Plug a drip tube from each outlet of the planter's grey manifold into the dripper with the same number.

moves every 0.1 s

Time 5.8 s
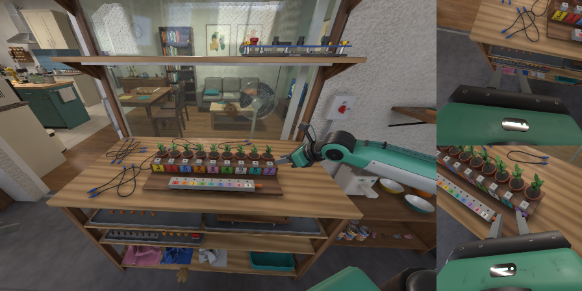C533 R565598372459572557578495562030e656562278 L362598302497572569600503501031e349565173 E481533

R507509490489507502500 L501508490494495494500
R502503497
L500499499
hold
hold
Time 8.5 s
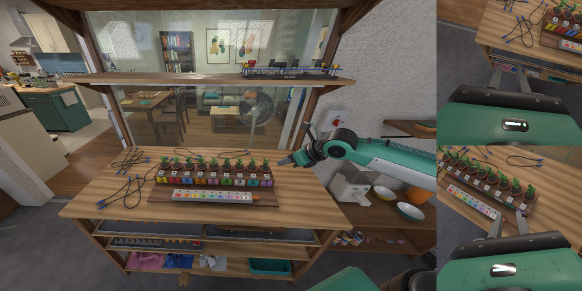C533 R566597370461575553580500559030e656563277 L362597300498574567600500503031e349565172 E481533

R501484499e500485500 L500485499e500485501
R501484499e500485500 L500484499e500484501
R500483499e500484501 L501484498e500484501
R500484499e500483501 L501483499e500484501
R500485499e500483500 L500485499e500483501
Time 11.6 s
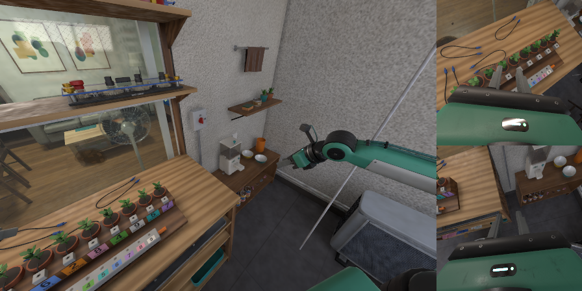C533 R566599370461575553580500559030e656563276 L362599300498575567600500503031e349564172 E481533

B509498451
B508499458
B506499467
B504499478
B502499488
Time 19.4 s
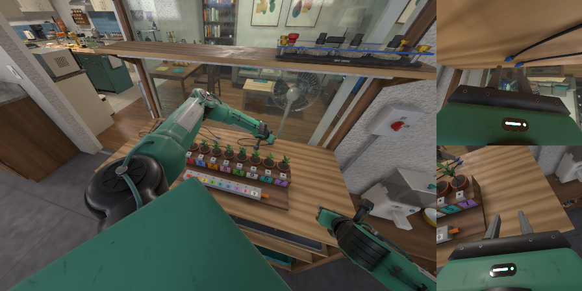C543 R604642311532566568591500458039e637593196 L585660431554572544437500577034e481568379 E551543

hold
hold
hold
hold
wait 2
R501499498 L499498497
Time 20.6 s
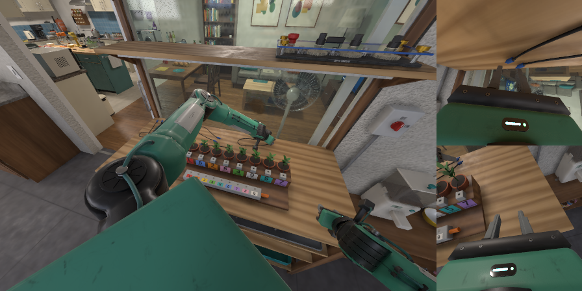C543 R604642311532566568591500458039e637593196 L586661431559570540443500582031e482569379 E551543

L504504501503518495500
L504500503503516495500
Re500499501 L504499503503516495496e529491493
L505499502502519495500e514513495
L502506501501522495500
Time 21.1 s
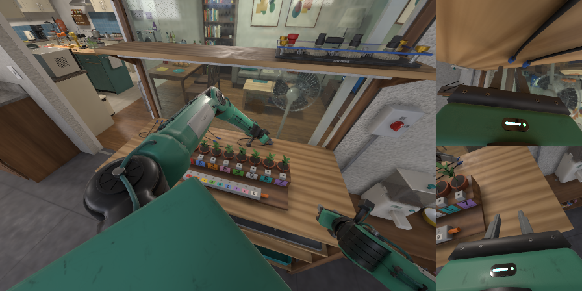C543 R604642311532566568591500458039e637593196 L588663433576562519475500597027e492566377 E551543

L502508501501518495500
R499500499 L501511499501511497500
L501509498e505524495
L500505498500501499500
L498502499
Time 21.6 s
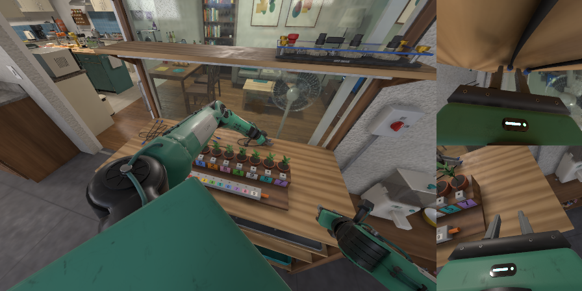C543 R604642311532566568591500458039e637593196 L589668434580559508490500600027e495577374 E551543

L499500498500500500473
hold
hold
hold
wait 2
R503499509 L499484498500499500500
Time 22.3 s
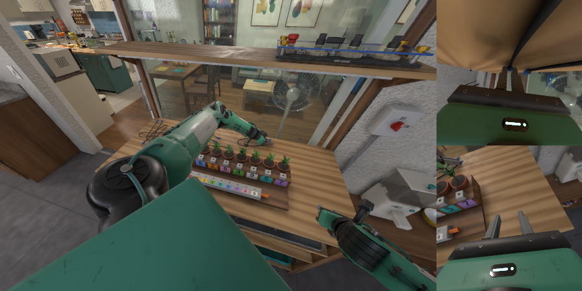C543 R604642311532566568591500458039e637593196 L589668434580559508490500599010e495578374 E551543

R507499522 L498468498499497500500
R510498534500499500500 L496453497497492499500
R511498539 L494445494497488499500
R510498535501499500500e495495528 L493438492497483498500
R508499525501499500500 L492437490498480496500
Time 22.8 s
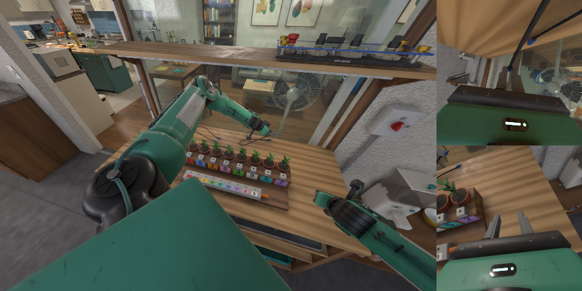C543 R609642328531566569591500459039e635592208 L587643432579558521471505596011e480555379 E551543

R505499512 L493438489499479495500
R501499503 L494439489499479494500
L500443489500480492500
R500499498 L509448489502479490500
L525459487503479489500
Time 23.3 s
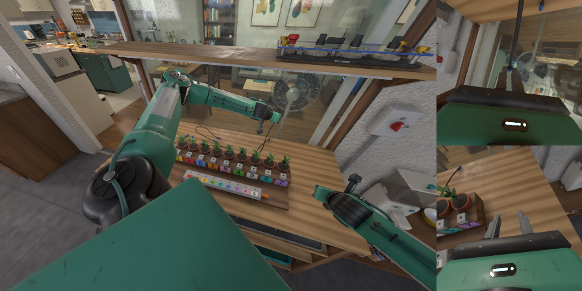C543 R611642332530566569591500459039e635591211 L586611427572547551437512577011e461554381 E551543

L540469483504479488500
L550476480506479486500e560516497
L553479479508479484500
L553480479510480483500
L552479478512480481500
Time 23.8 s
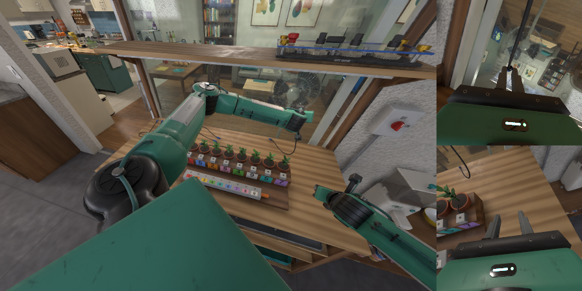C543 R611642332530566569591500459039e634591211 L612597417555521580417526550011e490563377 E551543

L547478475515481480500
L539477470518482479500e575520460
L523472461523483477500e566517458
L506468453528483476500e554517458
L495468450531485475500e547516458
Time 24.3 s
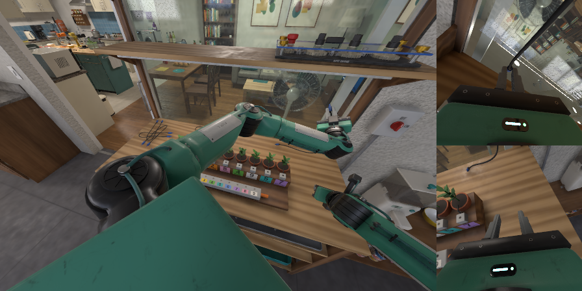C543 R610642332530566569591500459039e633591211 L628583399524470592419546536011e525573358 E551543

L492469453528489477500
L493477467505499486500
L495487481480510496500
L494489489469516499500
L495490490467518499500
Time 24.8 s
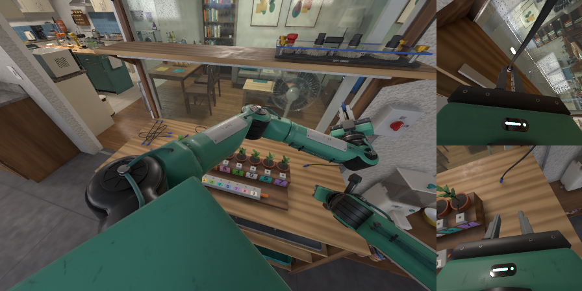C543 R610642332530566569591500459039e634591211 L626572383519471594432565534011e527572357 E551543

L497492490464518501500e473490522
L499493491462518502500e475490519
L500493491461518502500
L499494490461518502500
L498494489461518503500
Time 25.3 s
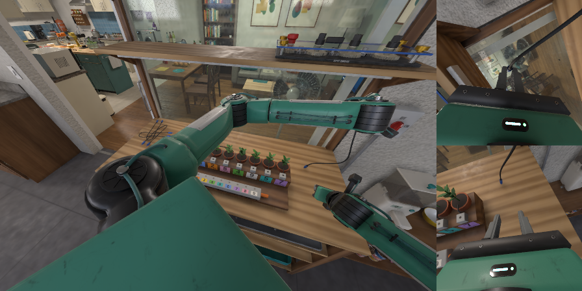C543 R610642332530566569591500459039e634591211 L625569378550538578437578502011e513568368 E551543

L498494489463517503500
L498496492477510501500
L499498496492503500500
L500500498
hold
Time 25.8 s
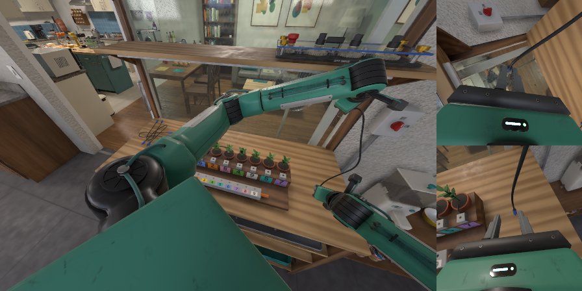C543 R610642332530566569591500459039e634591211 L625567375559562551435574485011e509568370 E551543

hold
hold
hold
R498499500
L498499499
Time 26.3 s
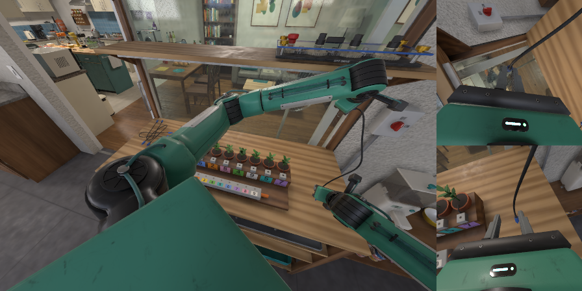C543 R610642332530566569591500459039e634591211 L625568375559562552435574485011e509568370 E551543

R499499499
L499499499
hold
hold
L499499499
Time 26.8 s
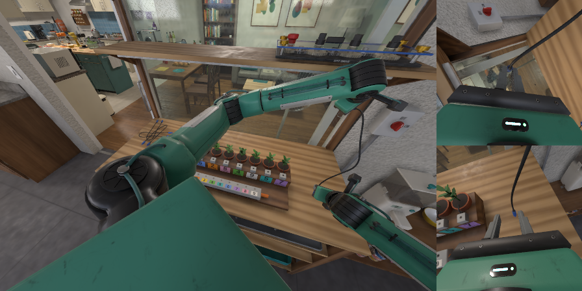C543 R610642332530566569591500459039e634591211 L625568375559562552435574485011e509568370 E551543

hold
hold
hold
hold
hold
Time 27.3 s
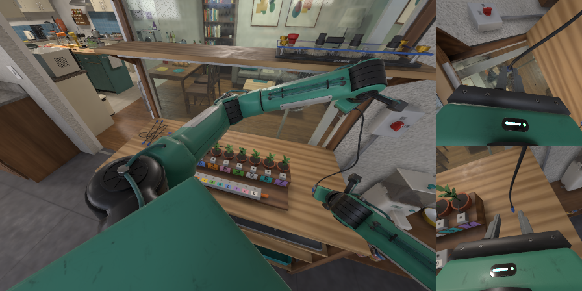C543 R610642332530566569591500459039e634591211 L625568375559562552435574485011e509568370 E551543

hold
hold
hold
hold
hold
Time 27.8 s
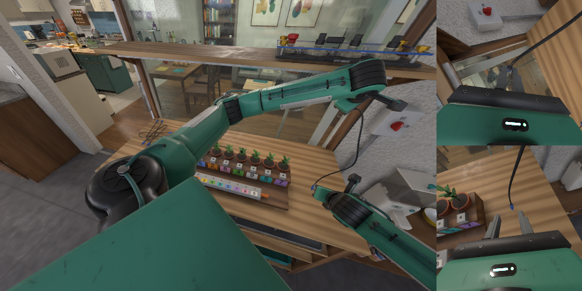C543 R610642332530566569591500459039e634591211 L625568375559562552435574485011e509568370 E551543

hold
hold
hold
hold
hold
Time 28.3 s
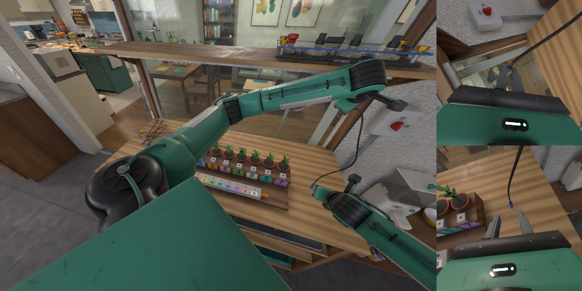C543 R610642332530566569591500459039e634591211 L625568375559562552435574485011e509568370 E551543

hold
hold
hold
hold
hold
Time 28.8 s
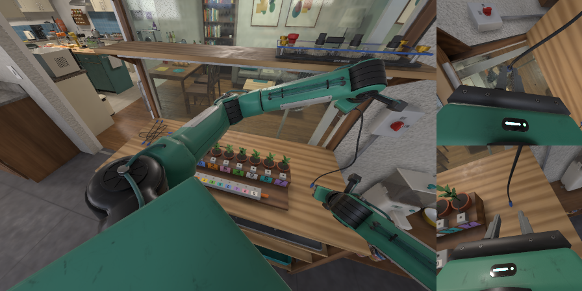C543 R610642332530566569591500459039e634591211 L625568375559562552435574485011e509568370 E551543

hold
hold
hold
hold
hold
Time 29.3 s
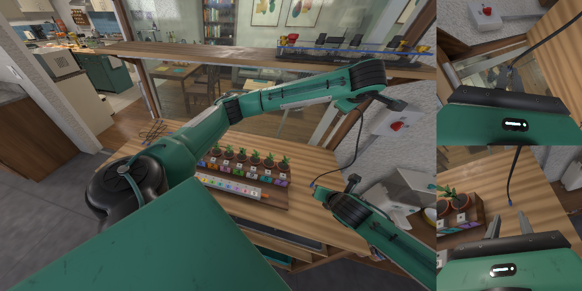C543 R610642332530566569591500459039e634591211 L625568375559562552435574485011e509568370 E551543

hold
hold
hold
hold
hold
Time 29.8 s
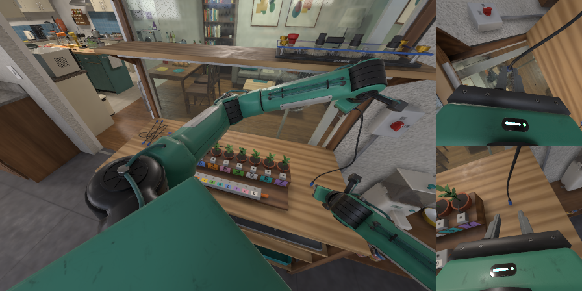C543 R610642332530566569591500459039e634591211 L625568375559562552435574485011e509568370 E551543

hold
hold
hold
hold
R505508510496500501500
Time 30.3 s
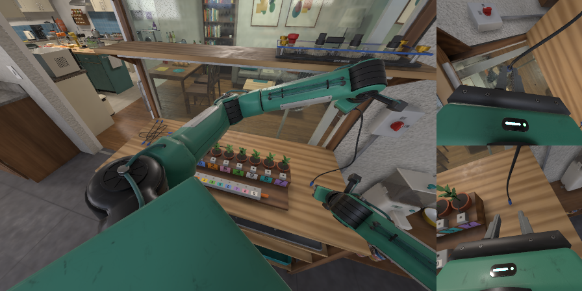C543 R610642332530566569591500459039e634591211 L625568375559562552435574485011e509568370 E551543

R510518522493500503500
R514527533490500505500
R517533537489501505500e481498546
R516533535492501504500e479501541
R513530528495500502500
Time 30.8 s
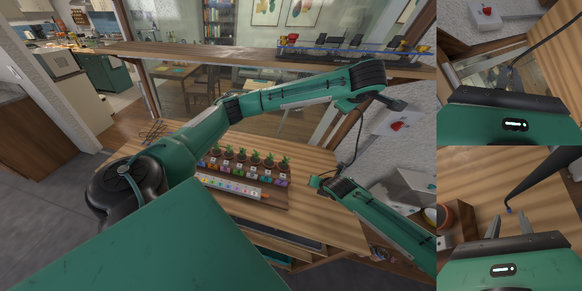C543 R618657350525578557591500458039e626591230 L625568375559562552435574485011e509568369 E551543

R508523517
R504514509
R502506502500500500500
R500501499500500500460
hold
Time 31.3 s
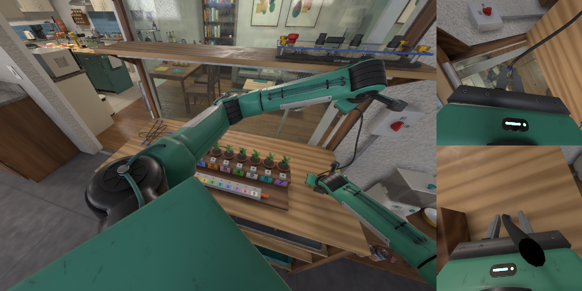C543 R621665355525580555591500459031e621594236 L625568375559562552435574485011e509568370 E551543

hold
hold
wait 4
R500498498
hold
hold
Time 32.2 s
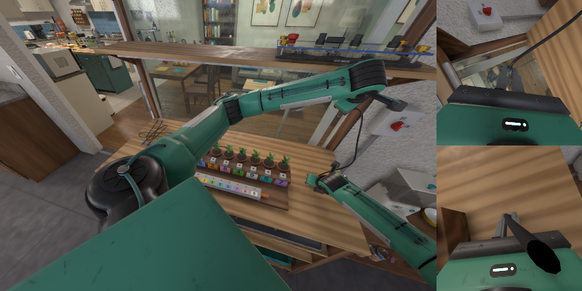C543 R621665355525580555591500459011e621594236 L625568375559562552435574485011e509568370 E551543

R500499499
hold
L497500498501499499500
L487507497507491493500
L477514495514483486500
L474516493518482481500
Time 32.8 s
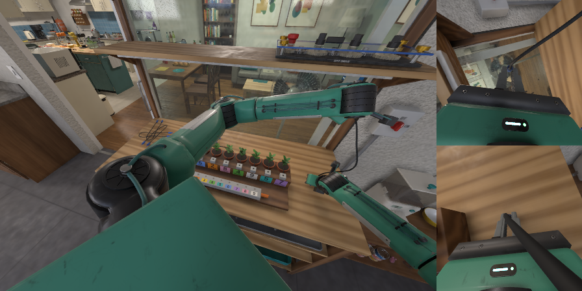C543 R621665355525580555591500459011e621594236 L618572374557545569449585487011e506572371 E551543

L475515494520483479500
L476515494520484479500
L474516493518484479500
L466521491510486474500e491530495
L459526490501489471500
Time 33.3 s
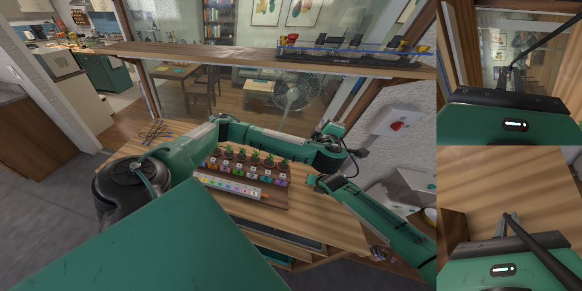C543 R621665355525580555591500459011e621594236 L602583370543500590493600503011e500588369 E551543

L463524492491493477500
R498497498 L472519494483497486500
R497488497 L476516494479500490500
R494477495501498500500 L475517494477500489500e479516499
R483468489501495500500 L467523492471497486500e474522497
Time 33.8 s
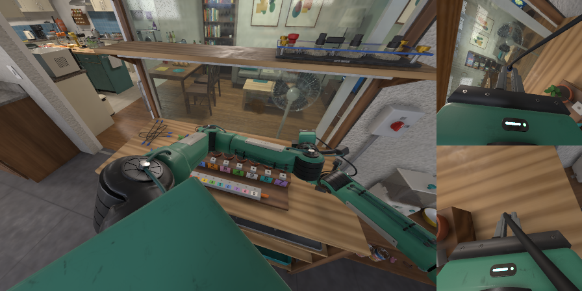C543 R619658354524579556592500461011e623592235 L586595367541522589521592467011e489601368 E551543

R471465483502492500500 L458530490465494483500e467529492
R461466477503489499500 L454532488464490482500e464532489
R455469474504487499500 L454532488465486483500e464531486
R455472473505487499500 L455532488467484485500
R457474474505488499500e510492483 L455532488469482486500
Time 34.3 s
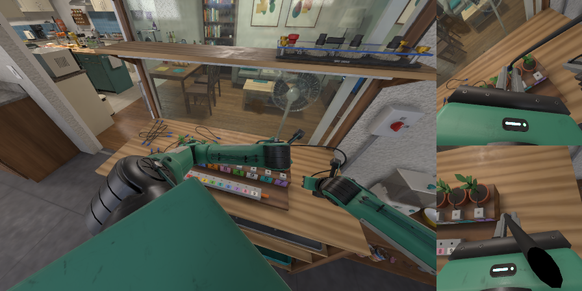C543 R597641341512575565598500481011e631586224 L561613362537562569558542430011e469618362 E551543

R464478479504490499500 L455532488471479487500
R473484485503492499500 L456531489473477489500
R486492492 L463531494478478492500
R495497497 L473531501483481493500
L488530511490487495500
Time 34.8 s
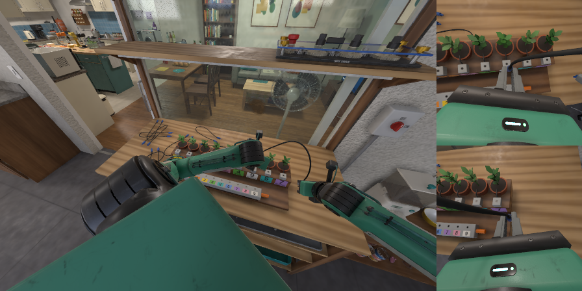C543 R588636336507572569600500490011e634584220 L542631360528582550586501449011e449632349 E551543

L502526518497494498500
L506520515
L505512509500500500500
L502505503
hold
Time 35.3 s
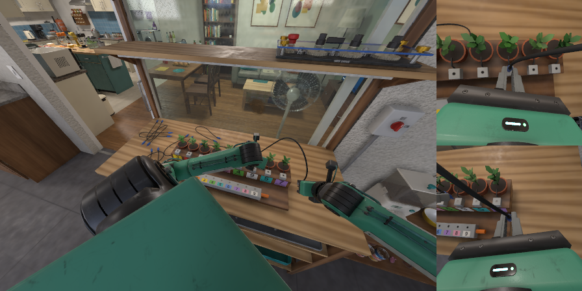C543 R588636336507572569600500490011e633584220 L544639366527583549588500452011e445633346 E551543

L500499498
hold
hold
hold
hold
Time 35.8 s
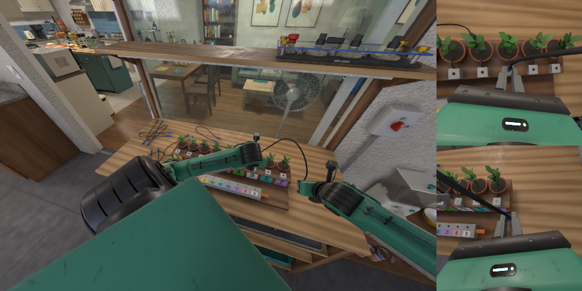C543 R588636336507572569600500490011e633584220 L544639366527583549588500452011e445633346 E551543

L501498498
hold
hold
hold
L501505498
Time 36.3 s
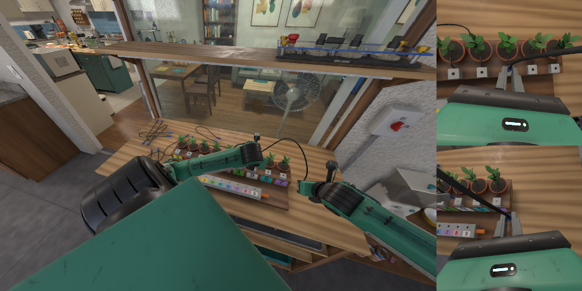C543 R588636336507572569600500490011e633584220 L545639366527582550588500452011e446633346 E551543

L501511498
L501510498
L500507498
L500506498
L500506498
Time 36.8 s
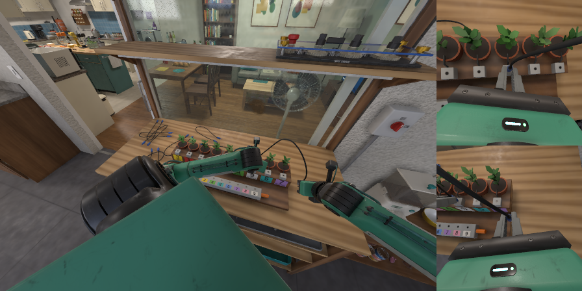C543 R588636337507572569600500490011e634584220 L545644366527582550588500452011e445634344 E551543

L500505498
hold
hold
hold
hold
hold
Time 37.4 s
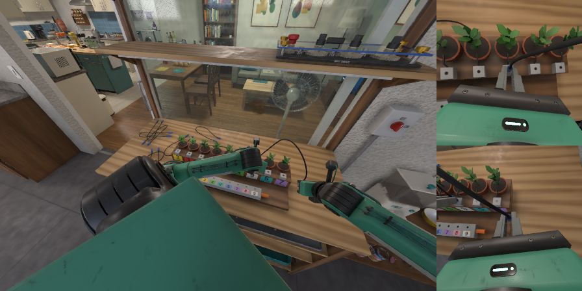C543 R588636337507572569600500490011e634584220 L545644366527582551588500452011e444635344 E551543

L500511499e498500500
L500517499e495501498
L500520499e496502496
L500520499
L500518499
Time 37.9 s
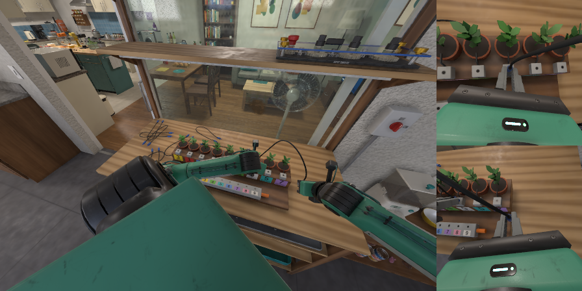C543 R588636337507572569600500490011e634584222 L546646367529580553588500452011e443635345 E551543

hold
L501512499
L501507499
L501502499
L501498500
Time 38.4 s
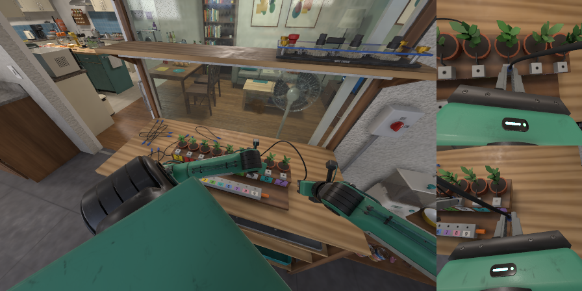C543 R588636337507572569600500490011e634584220 L545646366527582550588500452011e444634344 E551543

L501497499
hold
hold
R500499498
L501497499501500499514
L501498499
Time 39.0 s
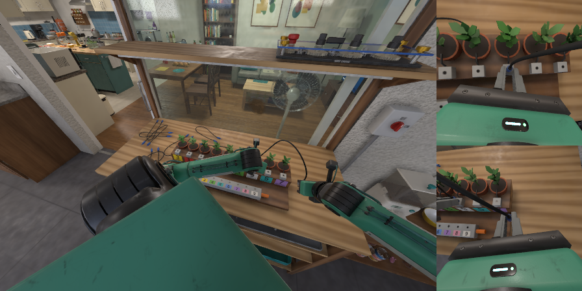C543 R588636336507572569600500490011e634584220 L545646366527582550588500452025e444634344 E551543

R499500497 L500500499
R492501488500501500500 L499501499
R484501477500502500500 L499499498
R476503466500503500500e501511489 L498493495
R470505459500505500500e499514490 L497486491500501500500
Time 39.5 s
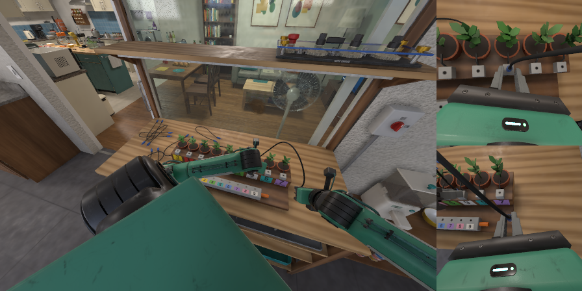C543 R581637327509572568599500487011e634587217 L545645365527582550588500452025e444634344 E551543

R463506464500506500500e494519499 L498478488500504500500
R458507476500505500500e487522513 L501470486500509500500
R452508493500505500500e478524530 L506465485500514500500
R448510507500505500500e469525543 L510461485500517500500
R447512515500505500500e463523547 L511460486500519500500
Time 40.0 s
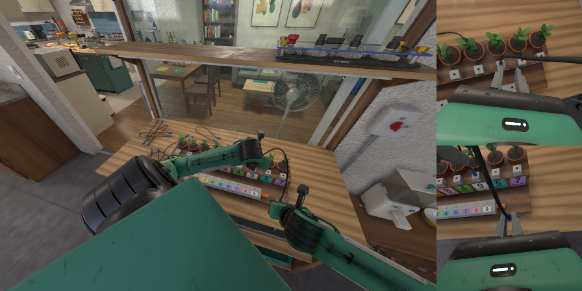C543 R557641319516572568597500477011e624599228 L547628358537582543577500436025e448630350 E551543

R451513518500505500500 L511460485500520500500
R465513525500504500500 L512460484500519500500e519481520
R482514532 L511461486500518500500e515471526
R497512535500501500500 L509460492500515500500e508460531
R507509533 L504461502500511500504e500457529
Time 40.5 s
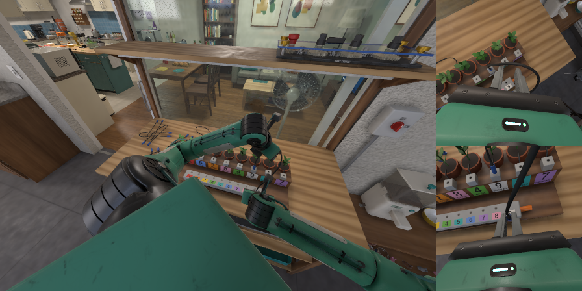C543 R542649334521572566596500471011e607607245 L553607351549582529550500413025e457616363 E551543

R508504524 L497472520e487467519
R506501514 L491486534
R503500505 L490497533
R501499500 L492504524500499500500
L496504512
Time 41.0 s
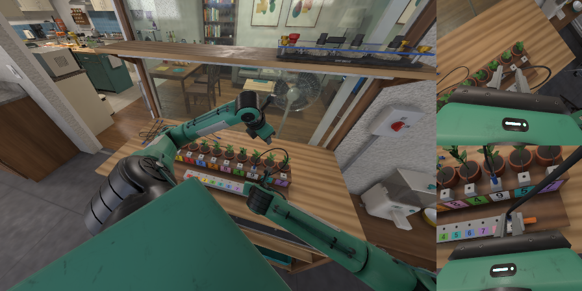C543 R544650342520572566596500471011e606606247 L550600366550583526546500411029e447605368 E551543

hold
hold
hold
hold
R501502503
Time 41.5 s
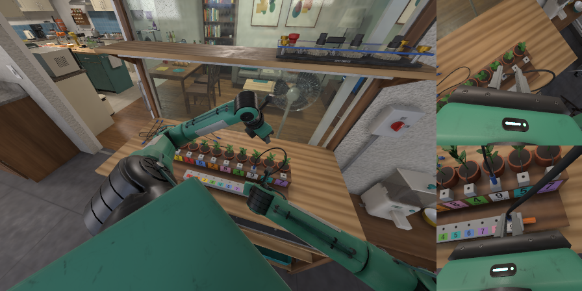C543 R544650342520572566596500471011e606606247 L549600367550582526547500412029e445605368 E551543

R502506505
R502507503
R500505500
R500505499
R500506498
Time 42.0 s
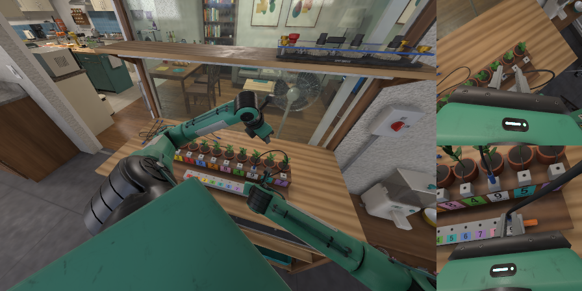C543 R545654344520572566596500471011e605607247 L549600367550583527547500412029e445605368 E551543

R500506498
R500506499
R500506499e499500500
Re500499500
hold
